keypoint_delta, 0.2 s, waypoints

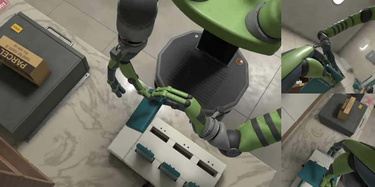R -3 660 266, 39 77 -50, -73 59 34, 87, tips 14 7 146, 24 109 144, 6 109 144. L 43 703 269, -92 19 35, 14 97 -19, 14, tips 15 -25 147, 24 -53 143, 6 -54 144. Camera 1024, 0 93 38, 100 -1 0

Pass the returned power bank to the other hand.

R484522497529513524453514510t501470496i500500500m500500500 L516517490498484503499511491t503467496i496519491m499513494
